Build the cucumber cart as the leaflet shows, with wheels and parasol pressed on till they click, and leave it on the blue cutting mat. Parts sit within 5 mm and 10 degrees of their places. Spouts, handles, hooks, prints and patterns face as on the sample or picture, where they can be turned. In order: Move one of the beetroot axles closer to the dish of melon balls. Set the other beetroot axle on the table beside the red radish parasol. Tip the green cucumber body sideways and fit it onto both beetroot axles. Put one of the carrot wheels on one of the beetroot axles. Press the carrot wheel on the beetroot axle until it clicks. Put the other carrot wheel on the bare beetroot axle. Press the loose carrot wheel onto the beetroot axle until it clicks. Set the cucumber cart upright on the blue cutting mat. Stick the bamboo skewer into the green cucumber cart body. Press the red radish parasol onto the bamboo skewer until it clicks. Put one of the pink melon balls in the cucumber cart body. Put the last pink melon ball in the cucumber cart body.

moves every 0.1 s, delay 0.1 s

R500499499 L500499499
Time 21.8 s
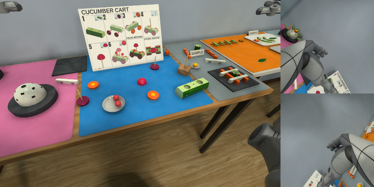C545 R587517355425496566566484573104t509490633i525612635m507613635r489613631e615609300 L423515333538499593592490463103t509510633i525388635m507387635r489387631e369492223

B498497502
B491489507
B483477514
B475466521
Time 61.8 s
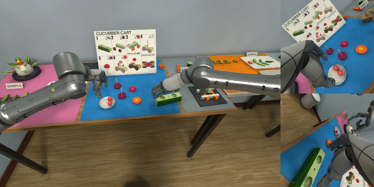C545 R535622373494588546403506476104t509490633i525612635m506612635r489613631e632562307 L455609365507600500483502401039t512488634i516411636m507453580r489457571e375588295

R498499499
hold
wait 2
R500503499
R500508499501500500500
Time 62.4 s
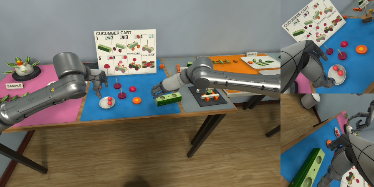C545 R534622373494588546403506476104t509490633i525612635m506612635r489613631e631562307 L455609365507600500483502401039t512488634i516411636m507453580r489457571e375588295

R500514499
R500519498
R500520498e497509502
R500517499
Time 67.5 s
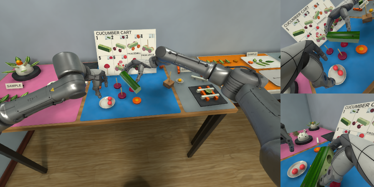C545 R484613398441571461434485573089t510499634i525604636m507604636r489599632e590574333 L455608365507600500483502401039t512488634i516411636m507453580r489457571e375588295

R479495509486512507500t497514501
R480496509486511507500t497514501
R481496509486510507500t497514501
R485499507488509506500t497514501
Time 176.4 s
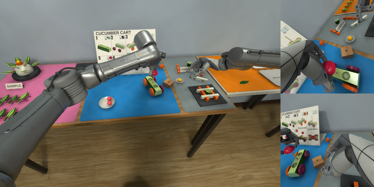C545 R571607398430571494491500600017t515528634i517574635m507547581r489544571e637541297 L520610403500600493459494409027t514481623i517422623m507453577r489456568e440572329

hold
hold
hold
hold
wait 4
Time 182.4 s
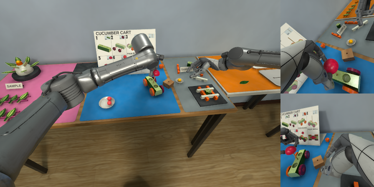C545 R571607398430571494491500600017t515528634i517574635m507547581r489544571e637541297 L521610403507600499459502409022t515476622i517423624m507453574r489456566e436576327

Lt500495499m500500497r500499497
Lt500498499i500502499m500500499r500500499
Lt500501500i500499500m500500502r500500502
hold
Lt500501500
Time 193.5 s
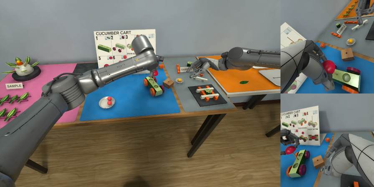C545 R571607398430571494491500600017t515528634i517574635m507547581r489544571e638541298 L521611403507600499459502409023t515478621i517424623m507452569r489454562e436577328

L499514499t502472493
L499515500t502472493
L498515499t502472493i505527489
L498515499t502472494
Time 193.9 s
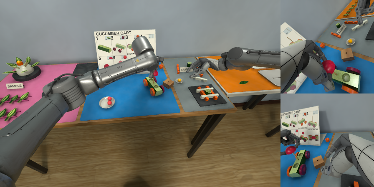C545 R571607398430571494491500600017t515528634i517574635m507547581r489544571e637541299 L522612404508600500459503409024t515478620i518424622m507451568r489453561e437578328

Lt502472494
Lt502472494
Lt502472494
Lt502472494
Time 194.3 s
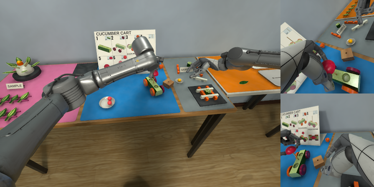C545 R571607399430571494491500600017t515528634i517574635m507547581r489544571e637541299 L522612404508600500459503409024t515478620i519424622m507451568r489453561e437578328

Lt502472494
Lt502472494
Lt502472494
Lt502472494
Lt502472494
L498516499t502472494
L498517499t502472494
L498518499t502471494
L498519500t502471494
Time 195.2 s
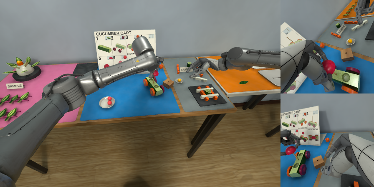C545 R571607399430571494491500600017t515528634i517574635m507547581r489544571e637541299 L522612404508600500459503409025t515479620i520425621m507451568r489453561e437578328

Lt502471493
L497517500t502471493
L497514500t502471494
L497510499t502471494
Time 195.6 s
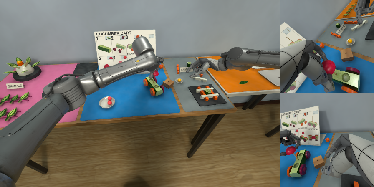C545 R571607399430571494491500600017t515528634i517574635m507547581r489544571e637541300 L522612404508600500459503409025t515479620i520425621m507451568r489453561e437578329

L498506499t502471494
L498502499t502471494
L498500499t502471493
L498499498t503471493
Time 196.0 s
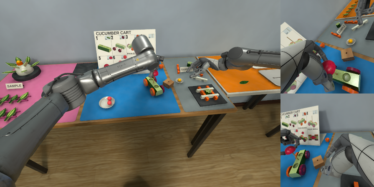C545 R571607398430571494491500600017t515528634i517574635m507547581r489544571e637541298 L521611403507600499459502409025t515479621i520425622m507451568r489453561e437577328

L499499498t503471492
Lt503471492
Lt503471492
Lt503471492
Lt503471492
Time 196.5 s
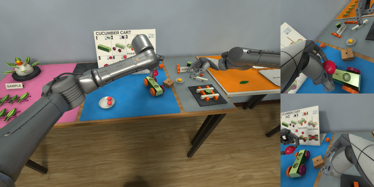C545 R571607398430571494491500600017t515528634i517574635m507547581r489544571e637541298 L521610403507600499459502409024t515479621i520425622m507451568r489453561e436577327

Lt502474493i502524490
Lt501488498i501512496
L499501499t500500499i501500500
Lt500499500i501500500e502497501
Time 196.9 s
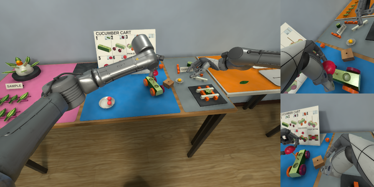C545 R571607398430571494491500600017t515528634i517574635m507547581r489544571e638541298 L521610403507600499459502409025t515479622i517425622m507451568r489453561e436577328

L500501498500500501500t500499500i501501500
Lt500498501i498500501m500502512r500503510
Lm500502511r500503509
hold
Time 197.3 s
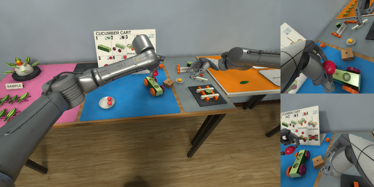C545 R571607398430571494491500600017t515528634i517574635m507547581r489544571e637541298 L521611403506600499459502409026t515481622i518422623m507453574r489456566e436576328

Lm500499501r500500501
Lt500498500r500500499
hold
hold
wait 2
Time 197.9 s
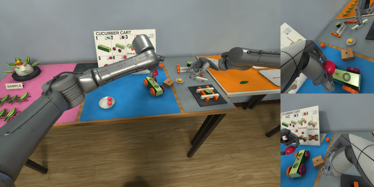C545 R571607398430571494491500600017t515528634i517574635m507547581r489544571e637541298 L521611403506600499459502409026t515480622i517422623m507453578r489456568e436576328

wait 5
L499500498
L500499498
L500500497501499501500
Lt499499500m500500499
L500500498i500501500m500500499
Lt500501500i500499500m500500501
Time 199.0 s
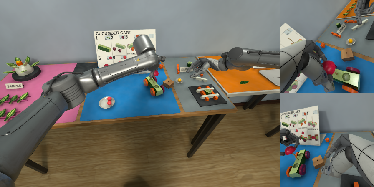C545 R571607398430571494491500600017t515528634i517574635m507547581r489544571e637541298 L522611402506600500460502408026t515480622i517422623m507453577r489456568e436576328

Lm500500501
Lt500501500i500499500
Lt500501501i500499500
Lt499504503i499497500
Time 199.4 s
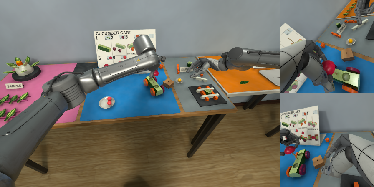C545 R571607398430571494491500600017t515528634i517574635m507547581r489544571e637541298 L522611402505600500460502408028t514482622i517421623m507453578r489456568e437576328

Lt499505504i499492504r500500501
Lt499503503m500500501r500500502
Li500497502m500500502
Lt500499500r500500502
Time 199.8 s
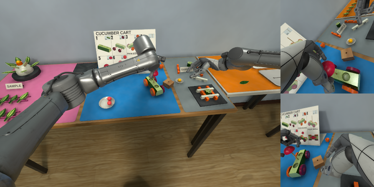C545 R571607398430571494491500600017t515528634i517574635m507547581r489544571e637541298 L522611402505600500460502408037t513486626i516413627m507453578r489456570e437576327

Li500501500
Lt500499499
hold
hold
hold
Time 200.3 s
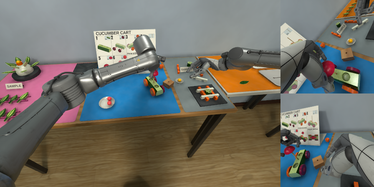C545 R571607398430571494491500600017t515528634i517574635m507547581r489544571e637541297 L522611402505600500460502408035t514485625i516414627m507453580r489456571e437576328

L499498498t500499500
L498497498i500502500m500500499r500500499
L498496498t500499499i500501498m500500501r500501500
Lt500497497i500502498r500500501
Lt500499500i500501500m500500499r500500499
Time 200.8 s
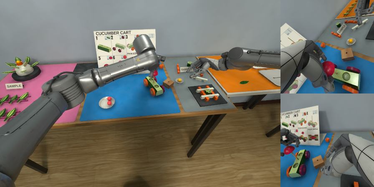C545 R571607398430571494491500600017t515528634i517574635m507547581r489544571e638541297 L521610402505600500460502408033t514483625i516416626m507453580r489457571e436576328

Lt500501500i500501499m499500500r500499500
Lt501498498i501504498
Lt501493498i501507498m500500501r500500501
Lt502490498i501509499
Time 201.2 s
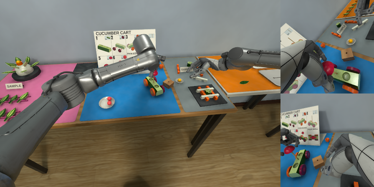C545 R571607398430571494491500600017t515528634i517574635m507547581r489544571e637541298 L521610402505600500460502408029t514482623i517419624m506453580r489456571e436576328

Lt501494500
Lt499502501i500501499m500500499r500500499
Lm500500498r500500498
Lm500500497
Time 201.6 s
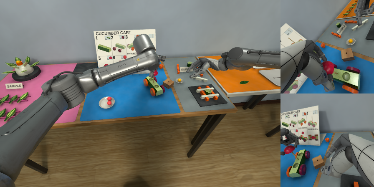C545 R571607398430571494491500600017t515528634i517574635m507547581r489544571e637541298 L522610402505600500460502408027t514480623i517421624m507453580r489456571e436576328

Lt500499499i500501500r500500498
hold
hold
hold
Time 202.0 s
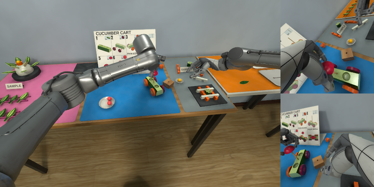C545 R571607398430571494491500600017t515528634i517574635m507547581r489544571e637541298 L521610402505600500460502408027t514481623i517421624m507453577r489456569e436576328

hold
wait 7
L500498499500500501500
L502498499500500503500
L504499499500500503500
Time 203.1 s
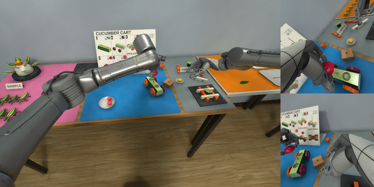C545 R571607398430571494491500600017t515528634i517574635m507547581r489544571e638541298 L522610402504600500460502408027t514481623i517421624m507453577r489456569e437576328

L504499499500500503500
L503499499500500503500
L502498499500500503500
L501499499500500502500
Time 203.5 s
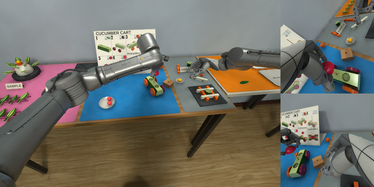C545 R571607398430571494491500600017t515528634i517574635m507547581r489544571e637541298 L523610402500600499460499408027t514481623i517421624m507453577r489456569e440574328

hold
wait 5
L500498498
hold
hold
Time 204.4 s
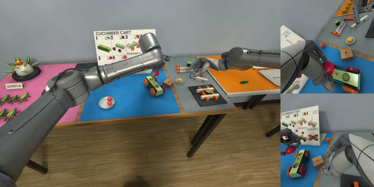C545 R571607398430571494491500600017t515528634i517574635m507547581r489544571e637541298 L524610402498600499460499408027t514481623i517421624m507453577r489456569e441573328

L499499498t500500501i500499500
Lt500501501
Lt500502502i500498500
hold
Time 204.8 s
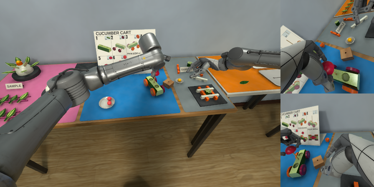C545 R571607398430571494491500600017t515528634i517574635m507547581r489544571e637541298 L524610402498600499460499408029t514482623i517420624m507453577r489456569e441573328

Lt499503503i499495501m500500501r500500501
Lt498507505i499493505m500500502
Lt499505504r500500502
L499498498t500501500i500497503m500500502
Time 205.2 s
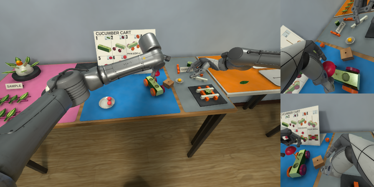C545 R571607398430571494491500600017t515528634i517574635m507547581r489544571e637541298 L524610402498600499460499408038t513487628i516414627m507453579r489456570e441573328

hold
L498498498r500500501
L498498498
hold
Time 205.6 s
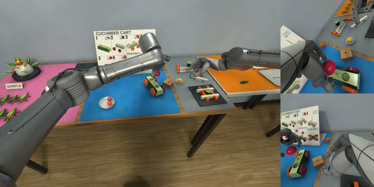C545 R571607398430571494491500600017t515528634i517574635m507547581r489544571e637541298 L524610402498600499460499408037t513486627i516412629m507453580r489456571e441573328

hold
L499499498
hold
hold
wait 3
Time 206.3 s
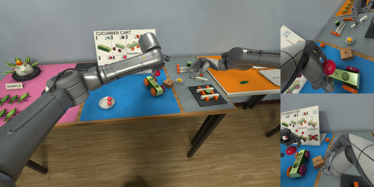C545 R571607398430571494491500600017t515528634i517574635m507547581r489544571e637541298 L524610401498600499460499408037t513486627i516412629m507453580r489456571e441573328

hold
hold
hold
hold
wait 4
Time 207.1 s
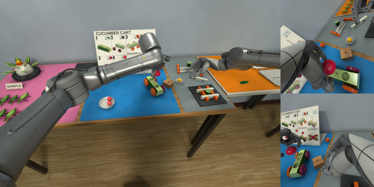C545 R571607398430571494491500600017t515528634i517574635m507547581r489544571e637541298 L524610401498600499460499408037t513486627i516412629m507453580r489456571e441573328

hold
hold
hold
L500499499500499498500t500498499i500501499
L500500500500497495500t500496500i501504500m500500499r500500499
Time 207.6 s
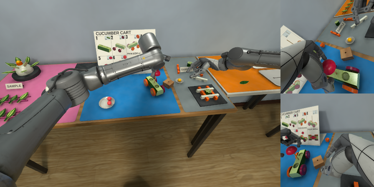C545 R571607398430571494491500600017t515528634i517574635m507547581r489544571e637541298 L524610401498600499460499408037t513486627i516412629m507453580r489456571e441573328

L500501500500496493500t500499499i500501499m500500501r500501500
L500501500500497494500t500499501i500501500m500501500r500500499
L500500499500498496500t500498500i500502499m500500498r500500498
Lt500500499i500500498m500500499r500500501
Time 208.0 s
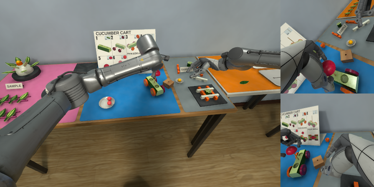C545 R571607398430571494491500600017t515528634i517574635m507547581r489544571e638541298 L524610402506600499464501407034t514484627i516414628m507453580r489457571e440576328

Lt500499500i500501500r500500501
Lt500498499i500501499m500500499r500500499
Lt500499497i500502497m500500501r500500501
Lt501496496i500505497r500500501
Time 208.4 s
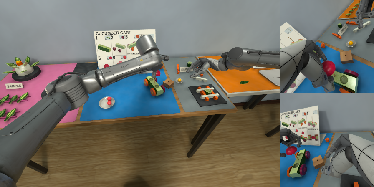C545 R571607398430571494491500600017t515528634i517574635m507547581r489544571e637541298 L525610402508600499465502406032t514483626i516416627m507453579r489457571e439576328

Lt502493497i501507498r500500501
Lt501491498i501509499
Lt499503502i500502499
Lt499502502i500503498m500500498r500500498
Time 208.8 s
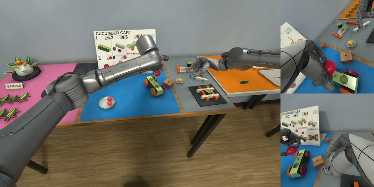C545 R571607398430571494491500600017t515528634i517574635m507547581r489544571e637541298 L525610402508600499465502406026t515479623i517420624m507453580r489457571e439576327

Lt499500501m500500497r500500497
Lt500496499i500503500m500500496r500500497
Li500502500m500500497r500500497
Lm500500497r500499497
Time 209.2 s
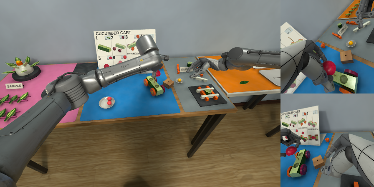C545 R571607398430571494491500600017t515528634i517574635m507547581r489544571e637541298 L524610402507600499465502406028t514482624i517422623m507453577r489457569e439576328

Lt500497499
hold
hold
L498499499
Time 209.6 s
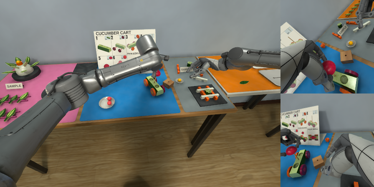C545 R571607398430571494491500600017t515528634i517574635m507547581r489544571e637541298 L525610402507600499465502406027t514481623i517422624m507453574r489456566e439576328

L497499499
L496498500
L496498500
L495497501
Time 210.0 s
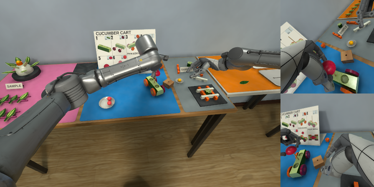C545 R571607398430571494491500600017t515528634i517574635m507547581r489544571e637541298 L524610402507600499465502406027t514481623i517422624m507453574r489456566e439576327

L495497501
hold
L497498499
hold
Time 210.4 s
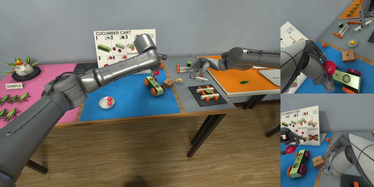C545 R571607398430571494491500600017t515528634i517574635m507547581r489544571e638541298 L523609403508600499465502406027t514481623i517422624m507453574r489456566e438576328

hold
L499499499
hold
hold
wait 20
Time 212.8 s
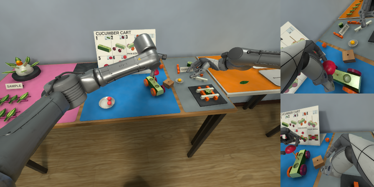C545 R571607398430571494491500600017t515528634i517574635m507547581r489544571e637541298 L522609403508600499465502406027t514481623i517422624m507453574r489456566e438576328

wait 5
Lt501496499i501504499m500499499r500500499
L499497499t501495499m500499497r500499498
L499495499r500499498
L499492498i500505499m500500497r500499498
L499491498
L499489498r500500498
